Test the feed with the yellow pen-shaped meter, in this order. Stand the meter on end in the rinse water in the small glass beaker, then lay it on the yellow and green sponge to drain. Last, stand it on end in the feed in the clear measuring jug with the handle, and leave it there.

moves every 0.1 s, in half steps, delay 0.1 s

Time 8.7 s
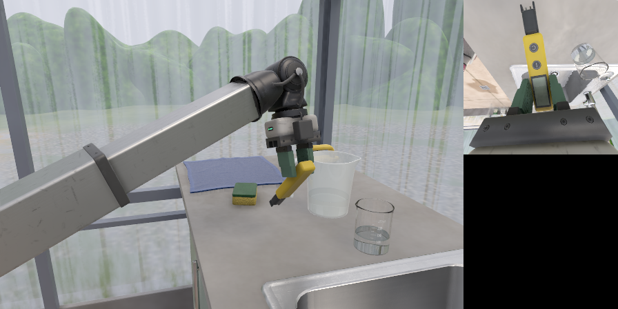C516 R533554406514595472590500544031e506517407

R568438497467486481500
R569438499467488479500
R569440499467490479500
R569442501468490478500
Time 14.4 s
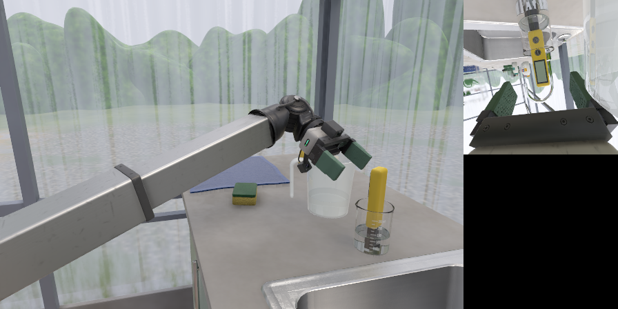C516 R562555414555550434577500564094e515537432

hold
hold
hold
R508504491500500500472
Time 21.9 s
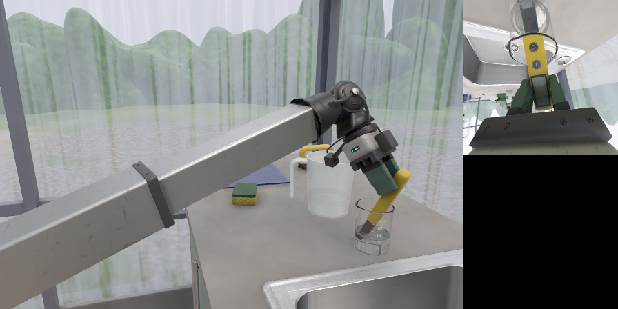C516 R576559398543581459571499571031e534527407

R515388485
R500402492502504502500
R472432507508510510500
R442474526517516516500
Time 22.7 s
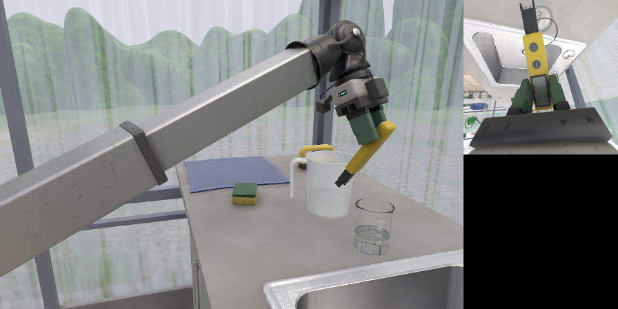C516 R563539402526591467580499560031e530504408

R409556550529522518500
R409554552529522518500
R410554554530522516500
R416550557530524514500
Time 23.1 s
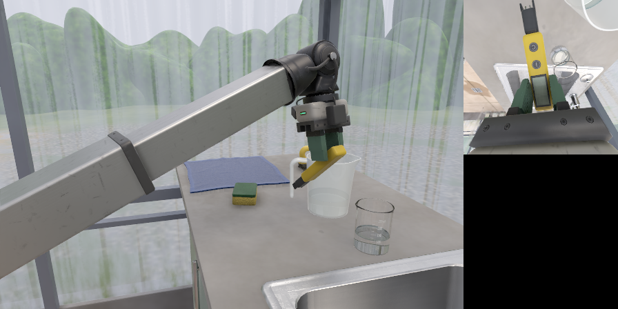C516 R544550413510598483589499546031e519512409

R421546560532524512500
R426542565532522512500
R430538570533522510500
R435530575533522508500
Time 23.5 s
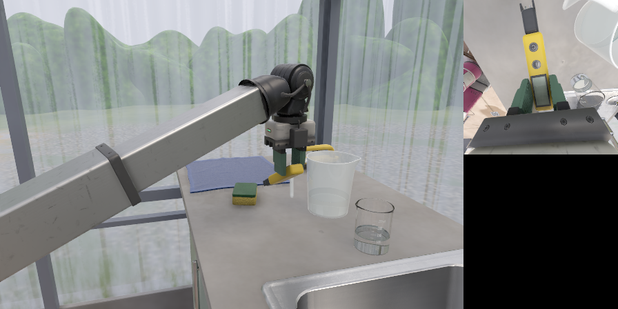C516 R527561425499600505595499531031e508521410

R442522581533522506500
R449514588533522506500
R458508594536522505500
R464508591534520502500
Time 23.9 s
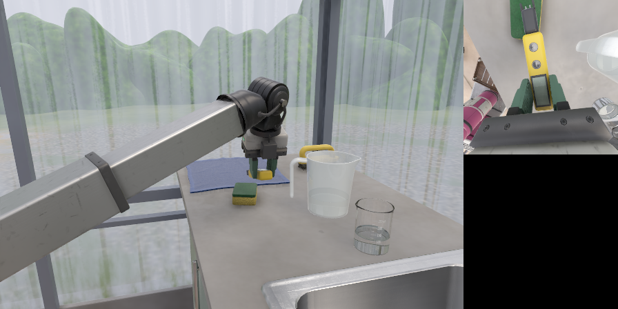C516 R515566441496596528599500515031e497528414

R470512582528518501500
R478516561522514500500
R487520538514508501500
R495518517
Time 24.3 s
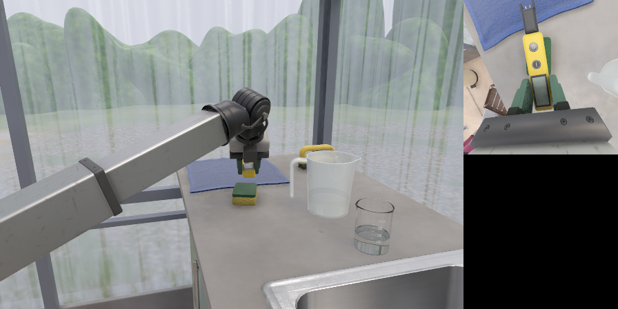C516 R508569458499588547600500502031e490534421

R501510506502502498500
hold
R500496500500500500500
hold
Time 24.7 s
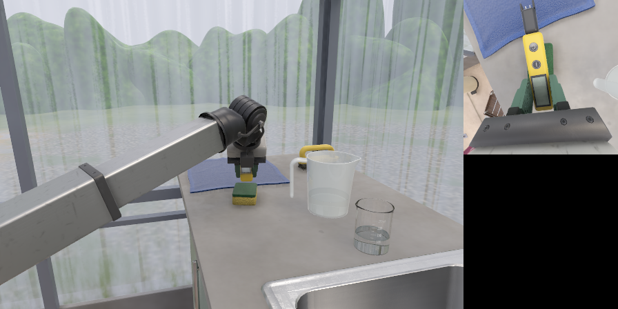C516 R508572460501587550600500500031e488537421

R500498500
hold
hold
R500500498
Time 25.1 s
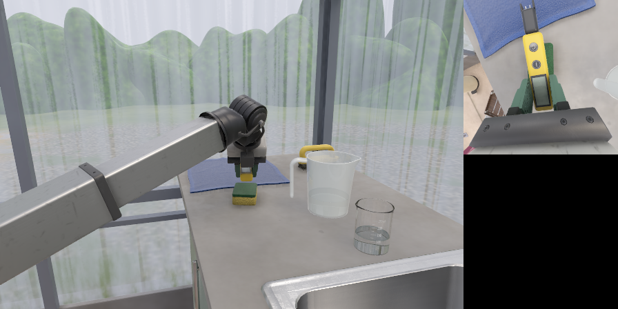C516 R507572460500587550600500500031e489537421

hold
hold
hold
R501508504
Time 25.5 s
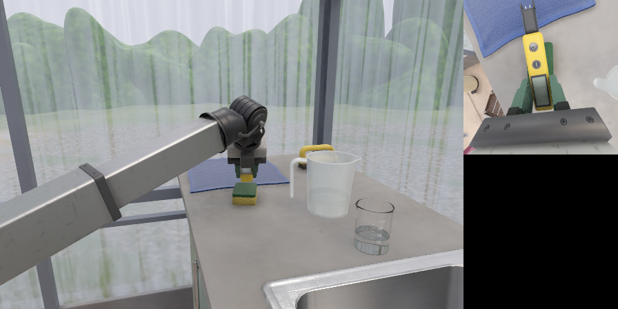C516 R508572460500587550600500500031e489537421

R501520506
R500534508502500500500
R498542508
R499542506
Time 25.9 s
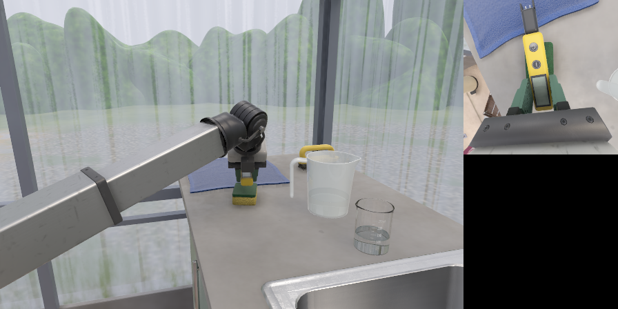C516 R508576461500587550600500500031e489541422

R500534502
R500522500
R500512500
R500504502
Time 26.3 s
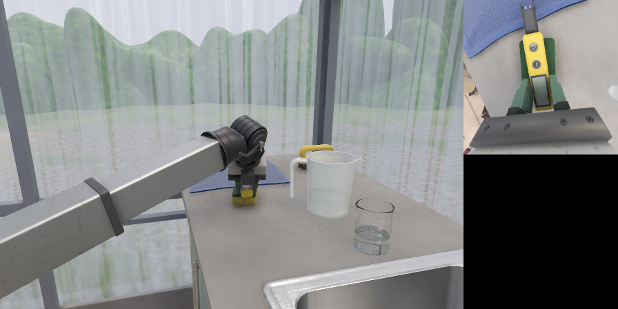C516 R508584461500586550600500500031e489548422

hold
hold
R500502500498500500519
hold
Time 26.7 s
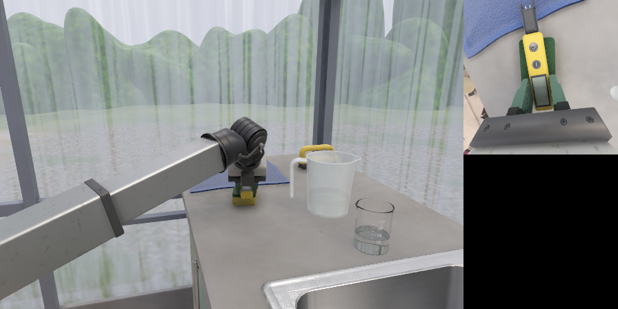C516 R508584462500586551600500500031e489548422

hold
hold
hold
hold
